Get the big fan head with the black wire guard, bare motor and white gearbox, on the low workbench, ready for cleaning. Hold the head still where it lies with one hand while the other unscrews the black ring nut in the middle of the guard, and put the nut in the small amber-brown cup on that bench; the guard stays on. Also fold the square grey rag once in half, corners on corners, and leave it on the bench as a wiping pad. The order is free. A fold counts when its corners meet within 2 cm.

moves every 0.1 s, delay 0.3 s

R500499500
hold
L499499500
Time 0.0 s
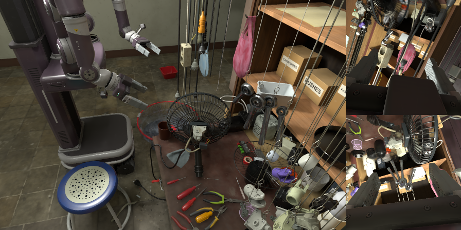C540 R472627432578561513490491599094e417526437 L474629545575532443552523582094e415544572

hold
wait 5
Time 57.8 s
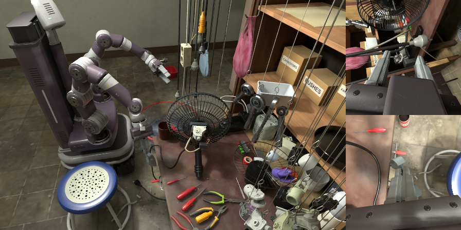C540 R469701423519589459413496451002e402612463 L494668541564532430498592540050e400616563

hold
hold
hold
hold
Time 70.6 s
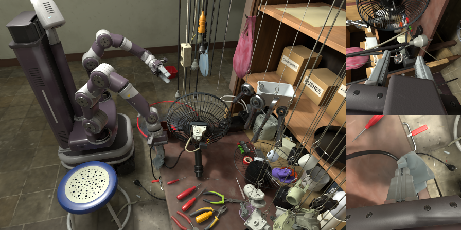C540 R487716429520594473402521500002e425616458 L494668541564532430498592540050e400616564

hold
hold
hold
hold
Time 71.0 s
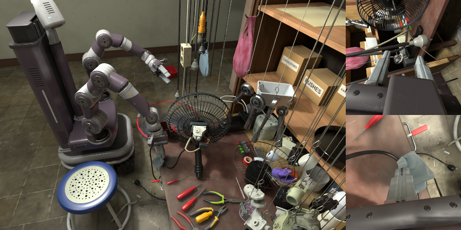C540 R487716429520594473402521500002e425616458 L494668541564532430498592540050e400616564

hold
hold
hold
hold
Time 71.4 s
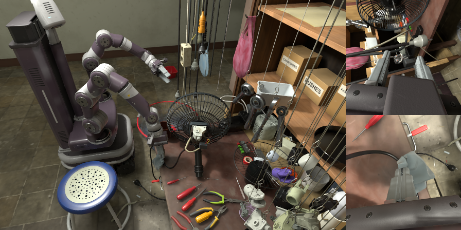C540 R487716429520594473402521500002e425616458 L494668541564532430498592540050e400616564

hold
hold
hold
hold
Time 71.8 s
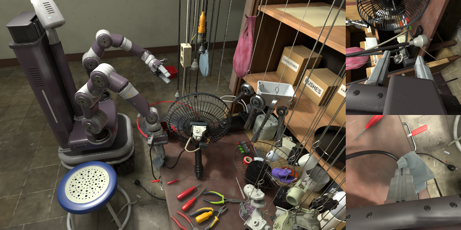C540 R487716429520594473402521500002e425616458 L494668541564532430498592540050e400616564

hold
hold
hold
R501496500498493499500
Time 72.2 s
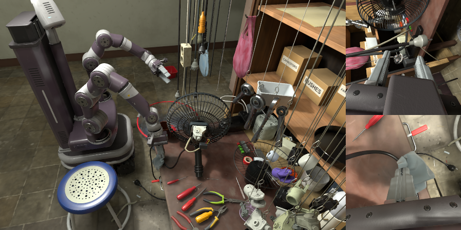C540 R487716429520594473402521500002e425616458 L494668541564532430498592540050e400616564

R503493500495487499500
R504491500494484499500
R505491501494484500500
R505491501494484499500
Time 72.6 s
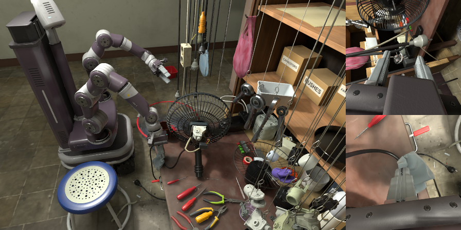C540 R488715429523593472403521490002e424616458 L494668541564532430498592540050e400616564

R505491501494484499500
R506492502496484498500
R509495503499485497500
R514500505506489496500
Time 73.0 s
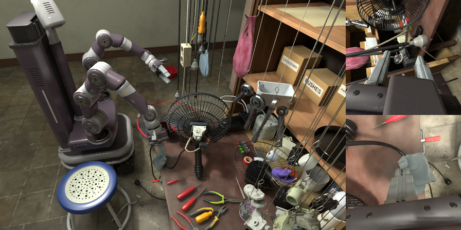C540 R490712429531590470408520465002e421615459 L494668541564532430498592540050e400616564

R517504507512495496500
R519506508515499495500
R520507508516501494500
R523508510516502493500
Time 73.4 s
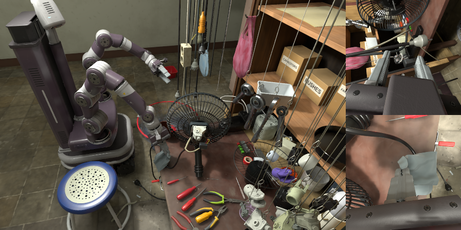C540 R495712432539590482416527453002e423614457 L494668541564532430498592540050e400616564

R525509511516502493500
R526508512514502492500
R526508512513502492500
R519506510510501494500
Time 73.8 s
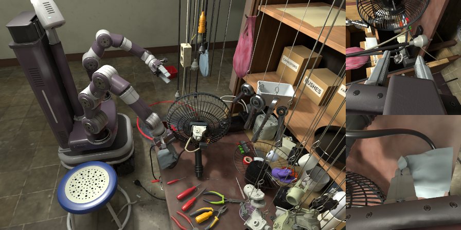C540 R505716435546589501418543463002e430618453 L494668541564532430498592540050e400616564

hold
R501499502
hold
hold
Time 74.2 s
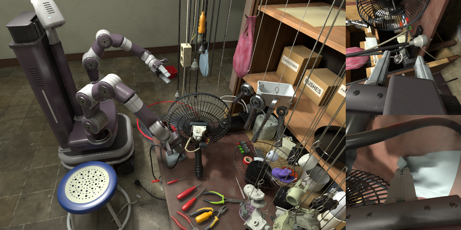C540 R512718439553584512421554471002e432626452 L494668541564532430498592540050e400616564

hold
hold
hold
hold
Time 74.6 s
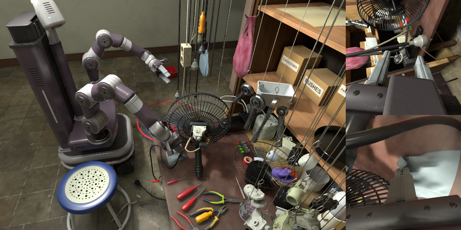C540 R513718439553584512421554471002e432626452 L494668541564532430498592540050e400616564

hold
hold
hold
hold
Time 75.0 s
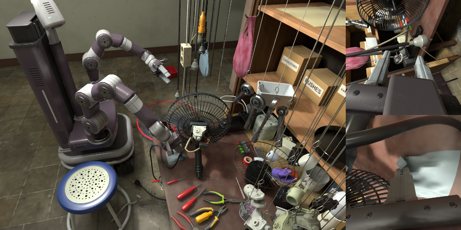C540 R513718439553584512421554471002e432626452 L494668541564532430498592540050e400616564

hold
hold
hold
hold
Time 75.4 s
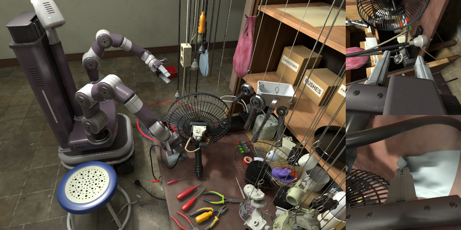C540 R513718439553584512421554471002e432626452 L494668541564532430498592540050e400616564

hold
hold
hold
hold
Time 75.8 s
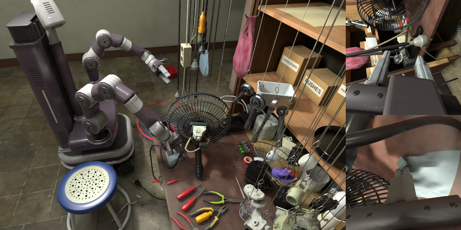C540 R513718439553584512421554471002e432626452 L494668541564532430498592540050e400616564

hold
hold
hold
hold
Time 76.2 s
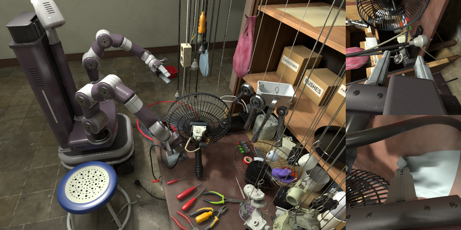C540 R513718439553584512421554471002e432626452 L494668541564532430498592540050e400616564

hold
hold
hold
hold
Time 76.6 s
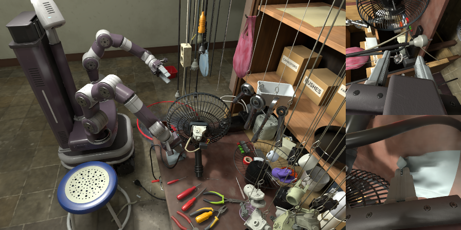C540 R513718439553584512421554471002e432626452 L494668541564532430498592540050e400616564

hold
hold
hold
hold
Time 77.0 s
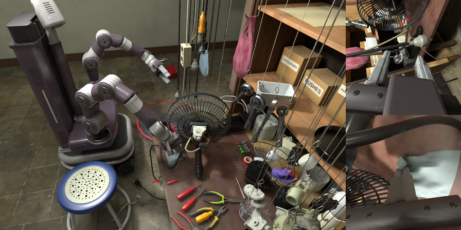C540 R513718439553584512421554471002e432626452 L494668541564532430498592540050e400616564

hold
hold
hold
hold
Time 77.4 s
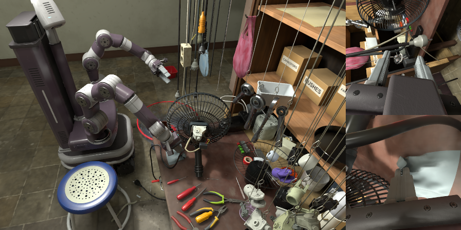C540 R513718439553584512421554471002e432626452 L494668541564532430498592540050e400616564

hold
hold
hold
hold
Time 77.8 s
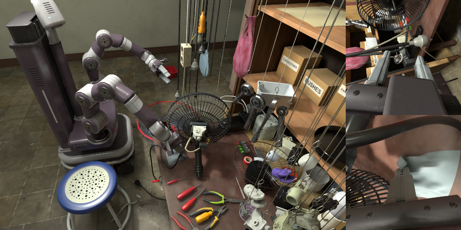C540 R513718439553584512421554471002e432626452 L494668541564532430498592540050e400616564

hold
hold
hold
hold
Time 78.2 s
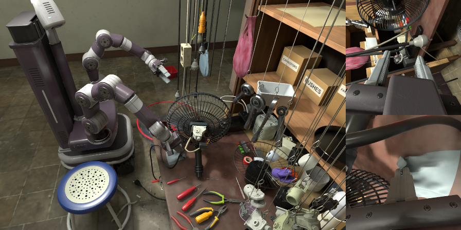C540 R513718439553584512421554471002e432626452 L494668541564532430498592540050e400616564

hold
hold
hold
hold
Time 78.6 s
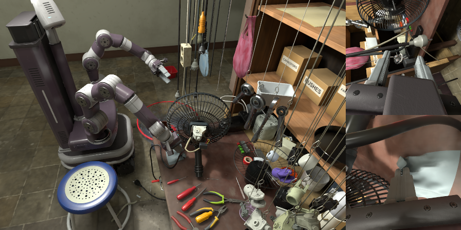C540 R513718439553584512421554471002e432626452 L494668541564532430498592540050e400616564

hold
hold
hold
hold
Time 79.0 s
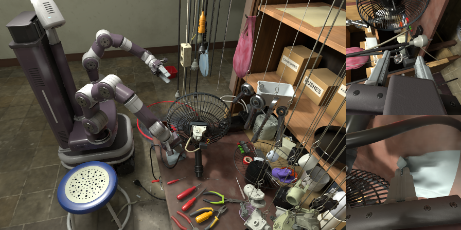C540 R513718439553584512421554471002e432626452 L494668541564532430498592540050e400616564

hold
hold
hold
hold
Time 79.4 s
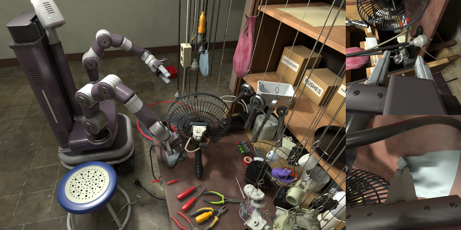C540 R513718439553584512421554471002e432626452 L494668541564532430498592540050e400616564

hold
hold
hold
hold
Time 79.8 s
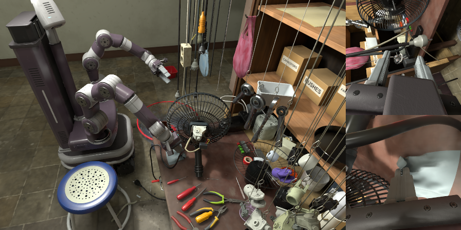C540 R513718439553584512421554471002e432626452 L494668541564532430498592540050e400616564

hold
hold
hold
hold
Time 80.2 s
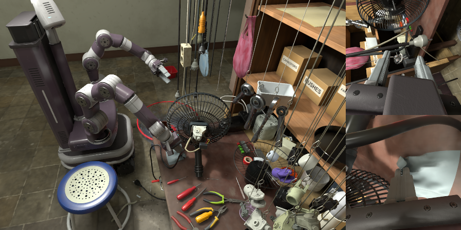C540 R513718439553584512421554471002e432626452 L494668541564532430498592540050e400616564

hold
hold
hold
hold
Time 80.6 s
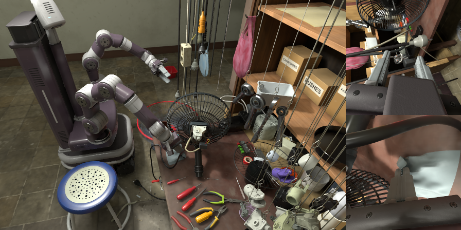C540 R513718439553584512421554471002e432626452 L494668541564532430498592540050e400616564

hold
hold
hold
hold
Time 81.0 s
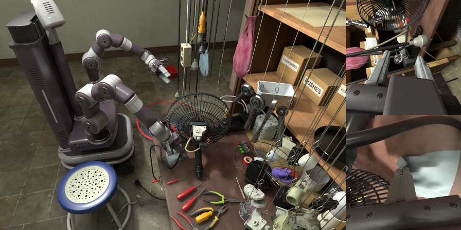C540 R513718439553584512421554471002e432626452 L494668541564532430498592540050e400616564

hold
hold
hold
hold
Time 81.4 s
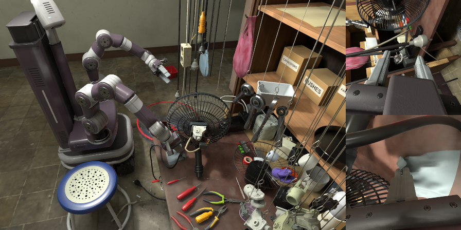C540 R513718439553584512421554471002e432626452 L494668541564532430498592540050e400616564

hold
hold
hold
hold
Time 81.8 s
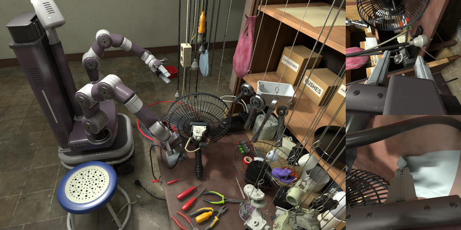C540 R513718439553584512421554471002e432626452 L494668541564532430498592540050e400616564

hold
hold
hold
hold
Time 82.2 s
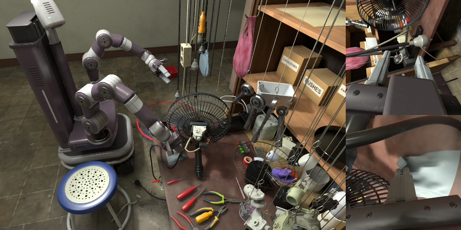C540 R513718439553584512421554471002e432626452 L494668541564532430498592540050e400616564

hold
hold
hold
hold
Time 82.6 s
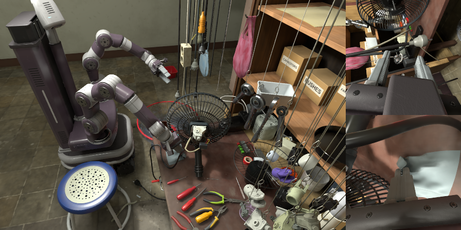C540 R513718439553584512421554471002e432626452 L494668541564532430498592540050e400616564

hold
hold
hold
hold
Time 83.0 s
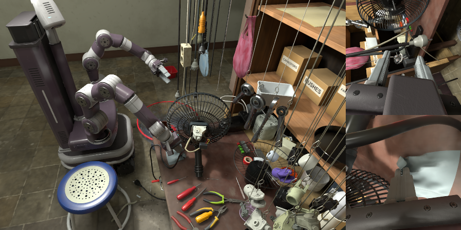C540 R513718439553584512421554471002e432626452 L494668541564532430498592540050e400616564

hold
hold
hold
hold
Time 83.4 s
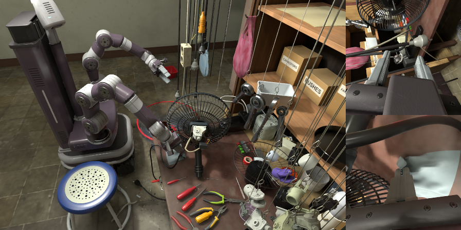C540 R513718439553584512421554471002e432626452 L494668541564532430498592540050e400616564

hold
hold
hold
hold
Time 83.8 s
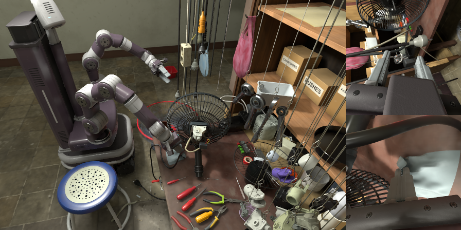C540 R513718439553584512421554471002e432626452 L494668541564532430498592540050e400616564

hold
hold
hold
hold
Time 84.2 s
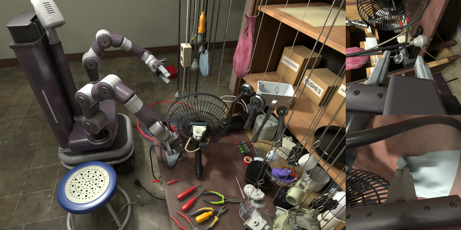C540 R513718439553584512421554471002e432626452 L494668541564532430498592540050e400616564

hold
hold
hold
hold
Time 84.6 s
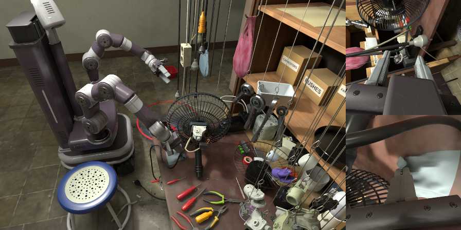C540 R513718439553584512421554471002e432626452 L494668541564532430498592540050e400616564

hold
hold
hold
hold
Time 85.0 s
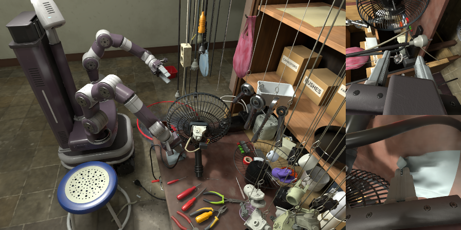C540 R513718439553584512421554471002e432626452 L494668541564532430498592540050e400616564

hold
hold
hold
hold
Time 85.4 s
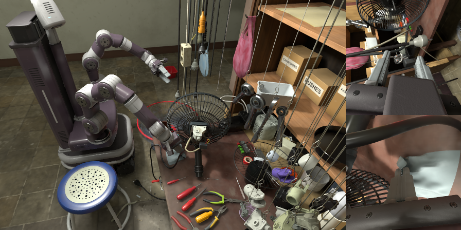C540 R513718439553584512421554471002e432626452 L494668541564532430498592540050e400616564

hold
hold
hold
R496497499500500501500e496500501
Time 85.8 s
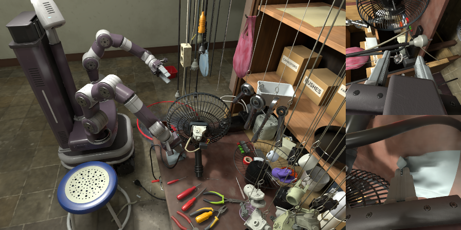C540 R513718439553584512421554471002e432626452 L494668541564532430498592540050e400616564

R491495498500500503500
R486493497499500504500
R483492497498500506500
R479493498496502507500
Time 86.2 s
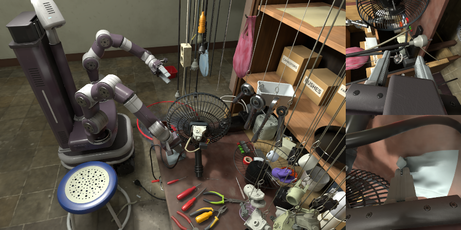C540 R511718439551585512420552471002e431626452 L494668541564532430498592540050e400616563

R478495500495503507500
R486497501
R495499501
hold
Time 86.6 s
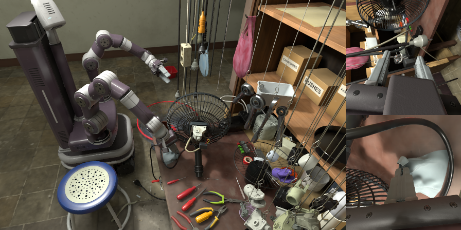C540 R503715438544590507415544471002e427621454 L494668541564532430498592540050e400616563

hold
hold
hold
hold
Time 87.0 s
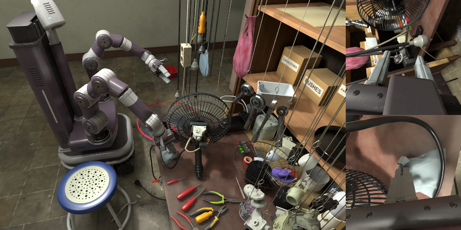C540 R502715438543590506414542471002e426621454 L494668541564532430498592540050e400616563

R500499501
hold
hold
hold
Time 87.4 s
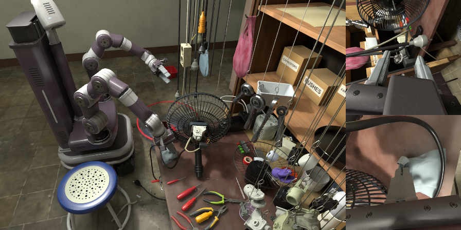C540 R502715438543590506414542471002e426621454 L494668541564532430498592540050e400616563

hold
hold
hold
hold
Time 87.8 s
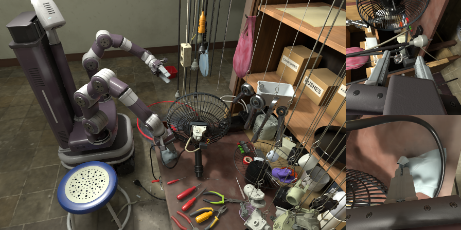C540 R502715438543590506414542471002e426621454 L494668541564532430498592540050e400616563

hold
hold
hold
hold
